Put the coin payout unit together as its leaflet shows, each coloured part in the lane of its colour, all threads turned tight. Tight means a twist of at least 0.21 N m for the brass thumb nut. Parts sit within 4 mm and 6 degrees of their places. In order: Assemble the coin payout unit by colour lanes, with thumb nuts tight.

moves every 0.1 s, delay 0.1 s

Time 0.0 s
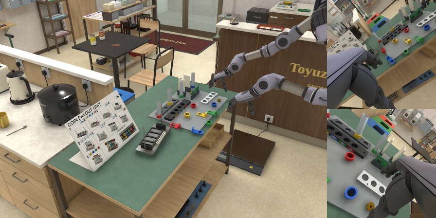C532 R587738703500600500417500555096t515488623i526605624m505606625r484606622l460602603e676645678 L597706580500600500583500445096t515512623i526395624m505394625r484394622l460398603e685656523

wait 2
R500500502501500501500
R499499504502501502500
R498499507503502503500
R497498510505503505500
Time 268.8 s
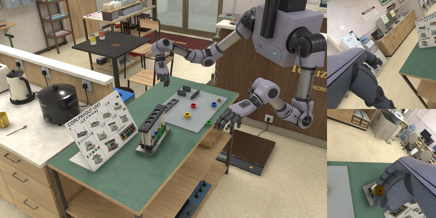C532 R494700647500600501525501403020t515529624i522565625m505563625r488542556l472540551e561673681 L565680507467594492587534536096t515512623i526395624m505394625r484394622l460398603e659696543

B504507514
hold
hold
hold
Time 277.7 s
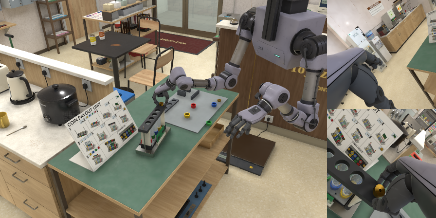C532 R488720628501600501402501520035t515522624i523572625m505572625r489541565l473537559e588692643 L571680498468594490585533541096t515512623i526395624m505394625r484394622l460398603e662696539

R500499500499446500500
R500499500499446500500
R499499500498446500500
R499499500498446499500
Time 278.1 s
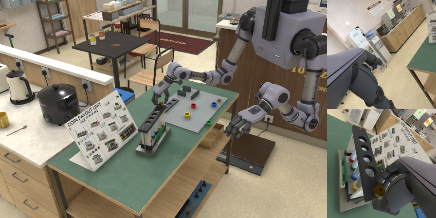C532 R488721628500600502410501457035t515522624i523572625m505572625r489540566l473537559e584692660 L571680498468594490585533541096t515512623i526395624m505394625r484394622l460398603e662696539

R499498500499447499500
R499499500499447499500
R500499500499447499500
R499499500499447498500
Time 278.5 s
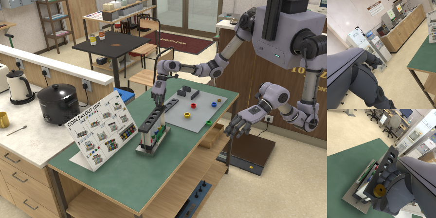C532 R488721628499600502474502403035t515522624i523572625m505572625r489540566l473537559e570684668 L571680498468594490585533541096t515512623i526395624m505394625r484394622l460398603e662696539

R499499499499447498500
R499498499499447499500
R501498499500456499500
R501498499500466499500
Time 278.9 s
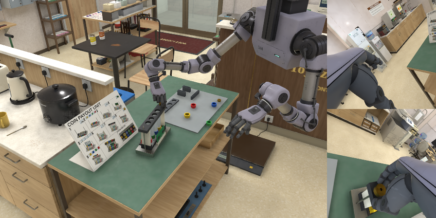C532 R488721628499600500547501412035t515522624i523572625m505572625r489540566l473537559e553670658 L571680498468594489585534541096t515512623i526395624m505394625r484394622l460398603e662696539

R501498499500480499500
R500498499501492499500
hold
hold
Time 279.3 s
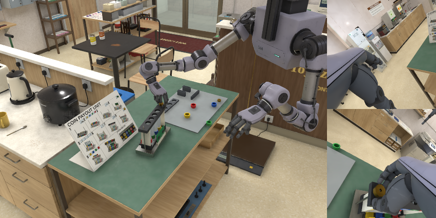C532 R488720628500600500573500431035t515522624i523572625m505572625r489540566l473537559e546661649 L571680498468594490585533541096t515512623i526395624m505394625r484394622l460398603e662696539

R500499500500502500500m500499500
R500499500500503500500t500503500i500496500m500495500
R500500500500505500500t500507500i499493500m500492500
R500500500500509500500t500510500i499490500
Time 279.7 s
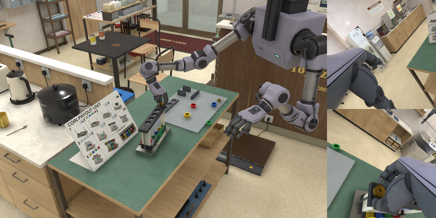C532 R488720628500600500571500430033t515523624i523571625m505570625r489540566l473537559e546661650 L571680498468594490585533541096t515512623i526395624m505394625r484394622l460398603e662696539

R500500500500518500500t500508501i500496500m500495500
R500500501500529500500t500498500i500500499m500499500
R500501501500542500500t501503499i500497499m500498499r500500499
R500501501500551500500t502509497i499494498m500495498r500500497l500500498
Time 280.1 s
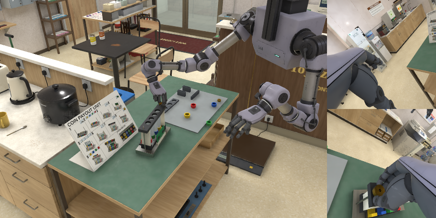C532 R488720628500600501552501415023t514528625i522567625m505565626r489540566l473537559e551668655 L571680498468594490585533541096t515512623i526395624m505394625r484394622l460398603e662696539

R501500500499556500500t502512496i499493498m500494497
R500500500499558501500t501511497r500500497l500500497
R500500500499558501500t501512497i499492499m500493498r500500497
R500500500500557501500l500500498
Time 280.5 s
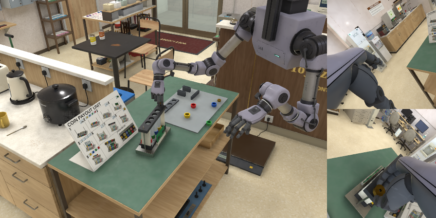C532 R488720628501600501480501402021t515529624i522565625m505564625r489540563l473537557e568682668 L571680498468594490585533541096t515512623i526395624m505394625r484394622l460398603e662696539

R500500500500558501500r500500497l500500498
R500500500500559501500l500500498
R500500500501558501500m500494498r500501497l500501498
R500500500501556501500
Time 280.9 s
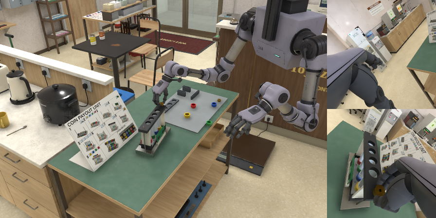C532 R488720628501600500415501448020t514528624i522565626m505563625r489540559l473537554e583691661 L571680498468594490585533541096t515512623i526395624m505394625r484394622l460398603e662696539

R500500500501557501500
R500500500502559500500t502513497r500501498l500501498
R499500500502557500500
R499500500502558500500
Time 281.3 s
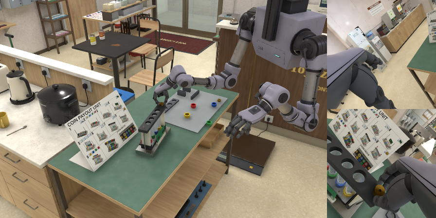C532 R488720628500600499401500515020t514528624i522564626m505563625r488541557l473538553e588692643 L571680498468594489585533541096t515512623i526395624m505394625r484394622l460398603e662696539

R500500500502558500500
R500500500502557500500
R500500500501558500500
R500500500501556499500
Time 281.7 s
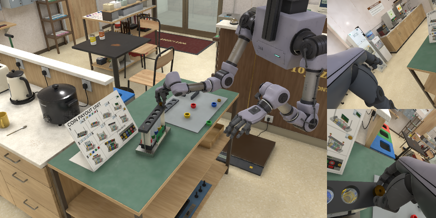C532 R488720628500600500451500587020t514528624i522564625m505562625r488542556l472539551e578683631 L571680498468594489585534541096t515512623i526395624m505394625r484394622l460398603e662696539

R500500500501549499500
R500499500501538499500
R500499500501522499500t504513497m500495498r500501500l500501500
hold
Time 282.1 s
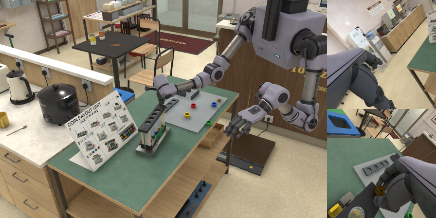C532 R488720628499600500517500599020t513528624i522564626m505563625r488542556l472539551e562670626 L571680498468594489585534541096t515512623i526395624m505394625r484394622l460398603e662696539

R500500500500502500500
Rt503511497i500495498m500496498
Rt503509498m500497499
Rt502507498i500497499m500498499
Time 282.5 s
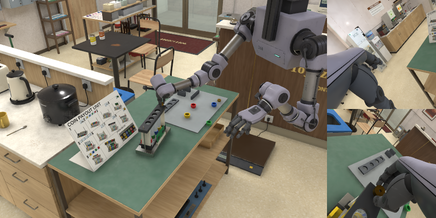C532 R488720628500600501524500597021t514528624i522564625m505563625r488543556l472540551e560668626 L571680498468594490585533541096t515512623i526395624m505394625r484394622l460398603e662696539

R500500500500501499500t501502500i500499500m500499500
Rt499500500i500500501m500499500
R499500500500490500500t500499500m500501500
R500501500499476500500i500501500
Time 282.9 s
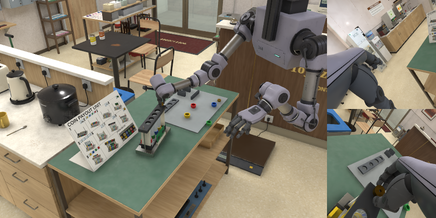C532 R488720628500600501525499597022t514527624i522565626m505563625r488543556l472540551e559667626 L571680498468594490585533541096t515512623i526395624m505394625r484394622l460398603e662696539

R501501500499462500500t500499500m500501500
R500501500500452500500t500497500i500503500m500503500
R500500500500447500500t500494500i501508499m500508499r500499503l500499502
R501500500500448500500t501496500i501506499r500498506l500498505
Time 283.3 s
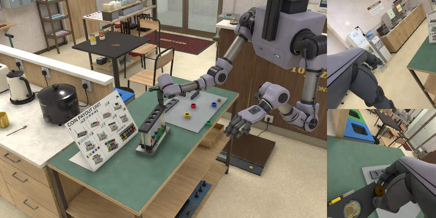C532 R488720628501600500477500597026t514525624i522567626m505566626r488543556l472540551e571678628 L571680498468594490585533541096t515512623i526395624m505394625r484394622l460398603e662696539

R500500501500447501500m500504500r500497507l501498506
R500501501500446501500r500498506l500499505
R500500501499447501500r500499504l500500503
R500500500499448500500l500500502
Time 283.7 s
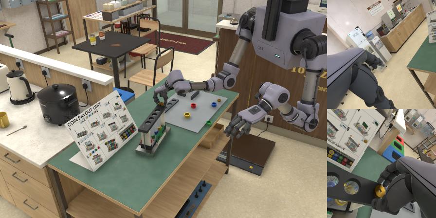C532 R488720628501600501422500563037t515521624i523573625m505573625r489540562l473538557e585689636 L571680498468594490585533541096t515512623i526395624m505394625r484394622l460398603e662696539

R500500500499446500500
R500500500499445500500r500500501
R499500500499446500500
R499499500498446500500i500499500
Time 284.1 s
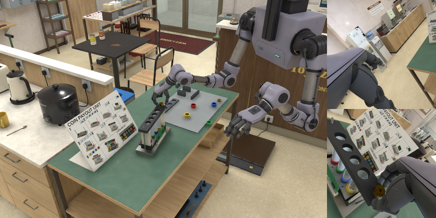C532 R488720628501600502401501484037t515521624i523573625m505572625r489540565l473538559e587693651 L571680498468594490585533541096t515512623i526395624m505394625r484394622l460398603e662696539

R500499500498447499500
R500499501498446499500
R499499500498447499500
R499500500499448499500
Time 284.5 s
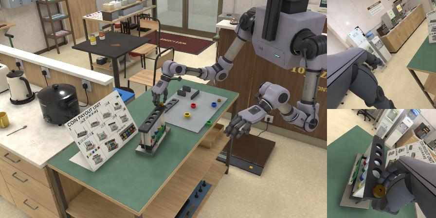C532 R488720628500600502433501426036t515521624i523572625m505572625r489540566l473538559e577688667 L571680498468594490585533541096t515512623i526395624m505394625r484394622l460398603e662696539

R499499500499448499500
R500499500499447498500
R500499500499445498500
R500499499499447498500
